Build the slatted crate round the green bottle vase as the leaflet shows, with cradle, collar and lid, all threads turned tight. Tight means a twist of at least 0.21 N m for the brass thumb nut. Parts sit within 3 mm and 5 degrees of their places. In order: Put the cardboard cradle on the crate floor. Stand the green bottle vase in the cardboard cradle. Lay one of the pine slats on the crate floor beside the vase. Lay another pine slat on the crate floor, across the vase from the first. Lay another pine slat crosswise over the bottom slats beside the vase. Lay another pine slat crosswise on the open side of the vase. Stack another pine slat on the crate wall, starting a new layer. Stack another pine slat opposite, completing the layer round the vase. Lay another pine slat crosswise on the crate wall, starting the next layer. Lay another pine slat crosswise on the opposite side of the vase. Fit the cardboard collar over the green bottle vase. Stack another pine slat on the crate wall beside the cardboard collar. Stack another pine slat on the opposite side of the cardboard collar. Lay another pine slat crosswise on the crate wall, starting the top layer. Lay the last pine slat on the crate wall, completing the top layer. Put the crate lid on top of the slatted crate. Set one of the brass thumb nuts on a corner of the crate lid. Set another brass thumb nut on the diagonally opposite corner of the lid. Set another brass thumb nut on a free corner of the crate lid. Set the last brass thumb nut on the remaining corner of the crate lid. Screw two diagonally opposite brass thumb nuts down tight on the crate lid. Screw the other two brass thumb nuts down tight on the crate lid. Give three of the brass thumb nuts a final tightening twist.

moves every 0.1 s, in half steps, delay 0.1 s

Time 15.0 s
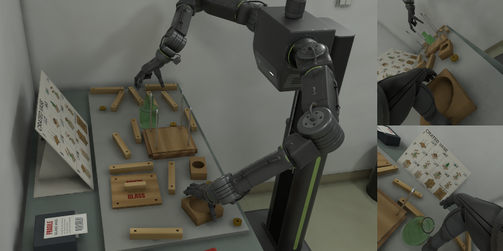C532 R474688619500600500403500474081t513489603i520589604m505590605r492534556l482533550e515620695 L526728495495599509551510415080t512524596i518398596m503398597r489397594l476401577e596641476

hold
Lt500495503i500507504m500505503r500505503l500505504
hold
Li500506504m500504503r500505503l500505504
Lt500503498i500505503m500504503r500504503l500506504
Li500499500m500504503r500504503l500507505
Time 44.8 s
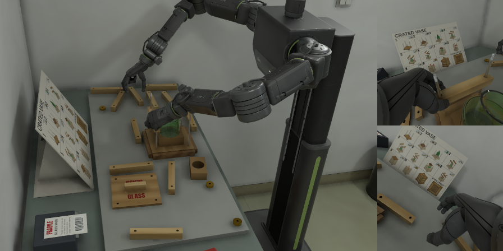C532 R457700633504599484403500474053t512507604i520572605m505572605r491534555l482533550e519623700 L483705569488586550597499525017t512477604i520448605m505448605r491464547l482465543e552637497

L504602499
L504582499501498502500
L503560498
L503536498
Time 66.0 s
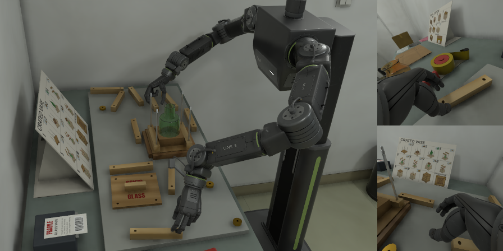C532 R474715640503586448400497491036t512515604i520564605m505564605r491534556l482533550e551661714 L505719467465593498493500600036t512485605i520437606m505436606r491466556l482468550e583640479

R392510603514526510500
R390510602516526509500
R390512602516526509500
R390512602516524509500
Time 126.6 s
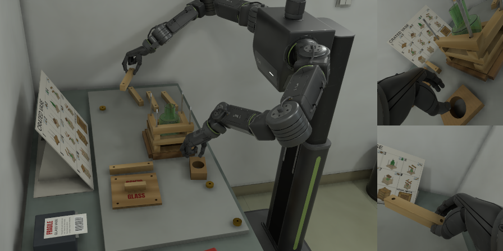C532 R451686649485592463401487508017t513523605i520552606m506552605r492536547l482535543e534628714 L520717545501600502600499501031t513482604i520439605m506439605r491466555l482467550e576644482

R525456451498448501500
R525456451498448501500
R525456451497448499500
R524460450497448499500
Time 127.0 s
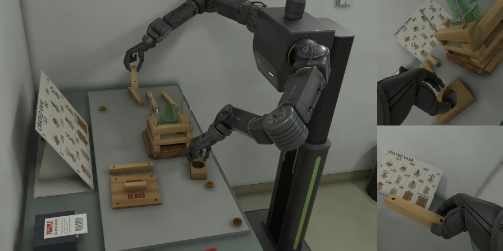C532 R455680642496592460403487481017t513523605i520552606m506552605r492536547l482535543e533624714 L522719545500600500600500507031t513482604i520439605m506439605r491466555l482467550e575646483

R524462450497448499500
R523470448497448499500
R525476449499448498500
R525484449499448498500
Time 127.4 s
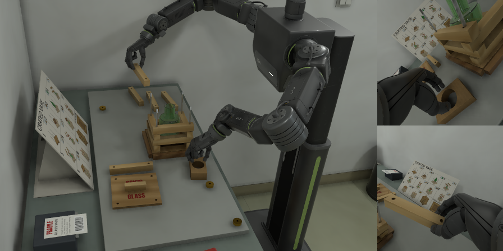C532 R459675634507591460412487455017t513523605i520552606m506552605r492536547l482535543e530623711 L523719545500600500600500507031t513482604i520439605m506439605r491466555l482467550e575646483

R527490447497446499500
R527492447497446499500
R525496449498448501500e461510461
R527496447498448501500
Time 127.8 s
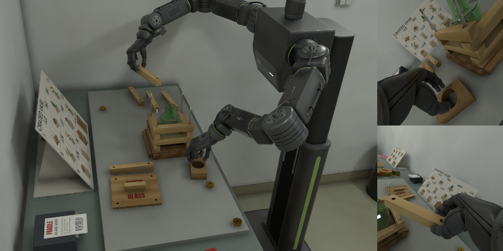C532 R463673626519591463428488432017t513523605i520552606m506552605r492536547l482535543e525625707 L522719545500600500600500507031t513482604i520439605m506439605r491466555l482467550e575646483

R525496449497448499500
R526498453497452499500
R522498458499458498500
R519498468499468498500
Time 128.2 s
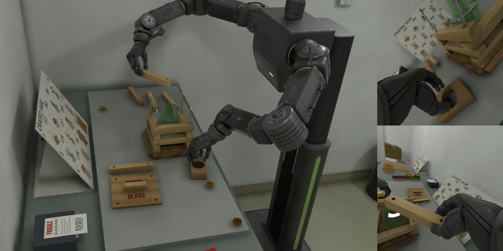C532 R467673619529591469449487415017t513523605i520552606m506552605r492536547l482535543e519627701 L522719545500600500600500507031t513482604i520439605m506439605r491466555l482467550e575646483

R513498477500476500500
R510498486
Rm499492498r499501499
hold
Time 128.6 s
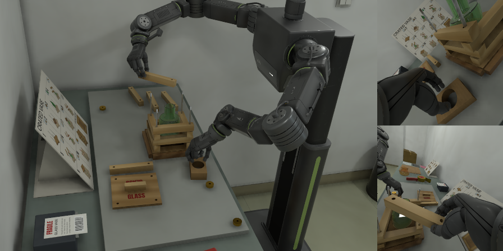C532 R469673615532591473460487409017t513523605i520552606m506552605r492536547l482535543e517628698 L522719545500600500600500507031t513482604i520439605m506439605r491466555l482467550e575646483

hold
hold
hold
hold
L501500502
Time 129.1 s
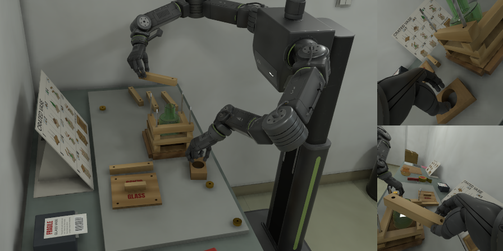C532 R469673615532591473460487409017t513523605i520552606m505552606r491536547l482535543e517628698 L522719545500600500600500507031t513482604i520439605m506439605r491466555l482467550e575645483

L502502503
hold
L501500502
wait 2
R504498492500492500500 Lt500506500i500495500m500494500
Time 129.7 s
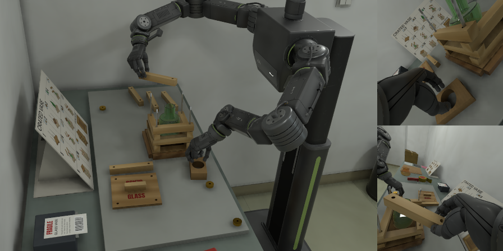C532 R469673615532591473460487409017t513523605i520552606m505552606r491536547l482535543e517628698 L522720546500600500600500507031t513482604i520439605m506439605r491466555l482467550e575646483

R509498484500484500500 Lt500511500i500489500m500489500
R515498473501472502500 Lt500516500i500484500m500484500
R520498462501462502500 Lt500516500i500484500m500485500
R524498454502456503500e466498443
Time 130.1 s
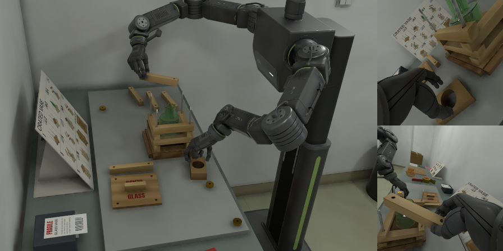C532 R470673612535591477471487405017t513523605i520552606m505552606r491536547l482535543e514629694 L522719546500600500600500507062t513498605i520423605m506423606r491466555l482467550e575646483

R527500450502452503500
R527500450502450503500
R528498449502450503500
R527498450502450503500
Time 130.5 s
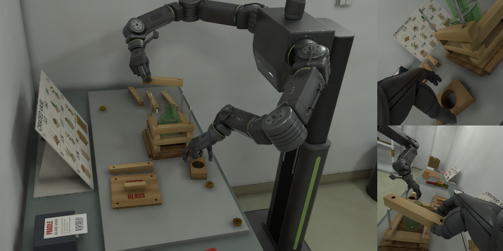C532 R474673605538592488497488401017t513523605i520552606m505552606r491536547l482535543e509629684 L522720546500600500600500507072t513503605i520418605m506419606r491466555l482467550e575646483

R526502453502452503500
R522514461499462503500
R515528473499472503500
R511526485
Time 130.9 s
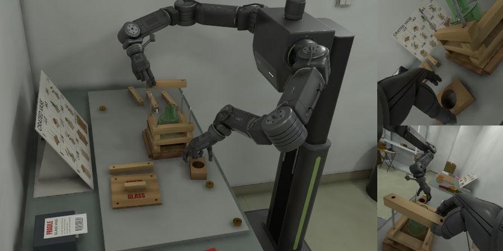C532 R477675598538592497520489403017t513523605i520552606m505552606r491536547l482535543e506631674 L522720546500600500600500507072t513503605i520418605m506419606r491466555l482467550e575646483

Rt503519494m499491496
R504506499500498500500
hold
hold
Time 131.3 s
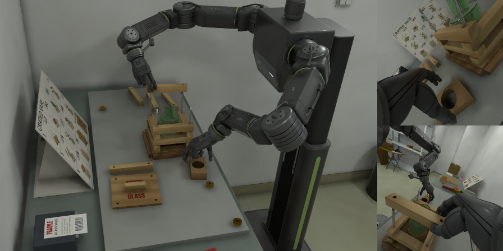C532 R478677597538592499523489403017t514523605i520553606m505552606r491536547l482535543e505632672 L522720546500600500600500507072t513503605i520418605m506419606r491466555l482467550e575646483

hold
R502494503501496497500
R502490503501494497500
R502494503501494497500
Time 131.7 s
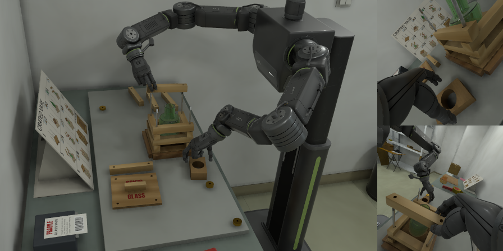C532 R478677598539592499524489404017t514523605i520553606m505552606r491536547l482535543e505632672 L522720546500600500600500507072t513503605i520418605m506419606r491466555l482467550e575646483

R503504501t501519494m500492497
R503512501
R503518501e500504493
R503522501
